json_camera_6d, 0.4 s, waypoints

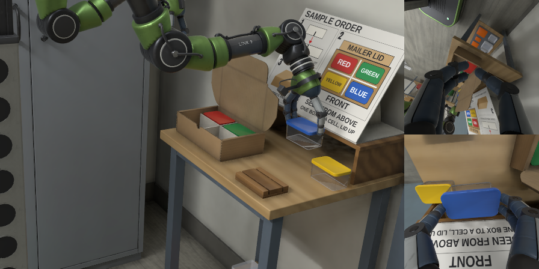R 277 -31 1644, 7 89 46, -54 -35 76, 97, tips 0 -57 146, 12 56 147, -12 56 147. L -76 -291 1938, 13 99 0, 59 -8 81, 10, tips 0 14 145, 12 -13 146, -12 -13 146. Base. Camera 706, 7 -92 -38
{"right": {"position": [0.277, -0.031, 1.644], "rotation": [-0.837, 0.302, -0.457, -0.543, -0.351, 0.763], "gripper": 0.097, "thumb": [0.000, -0.057, 0.146], "index": [0.012, 0.056, 0.147], "middle": [-0.012, 0.056, 0.147]}, "left": {"position": [-0.076, -0.291, 1.938], "rotation": [-0.800, 0.105, 0.591, 0.586, -0.078, 0.807], "gripper": 0.010, "thumb": [0.000, 0.014, 0.145], "index": [0.012, -0.013, 0.146], "middle": [-0.012, -0.013, 0.146]}, "base": [0.000, 0.000, 0.000]}

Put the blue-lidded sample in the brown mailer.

{"right": {"position": [0.191, -0.022, 1.595], "rotation": [-0.839, 0.340, -0.424, -0.532, -0.353, 0.770], "gripper": 0.082, "thumb": [0.000, -0.047, 0.146], "index": [0.012, 0.046, 0.147], "middle": [-0.012, 0.046, 0.147]}, "left": {"position": [-0.076, -0.291, 1.937], "rotation": [-0.800, 0.104, 0.591, 0.586, -0.079, 0.806], "gripper": 0.010, "thumb": [0.000, 0.014, 0.145], "index": [0.012, -0.013, 0.146], "middle": [-0.012, -0.013, 0.147]}, "base": [0.000, 0.000, 0.000]}
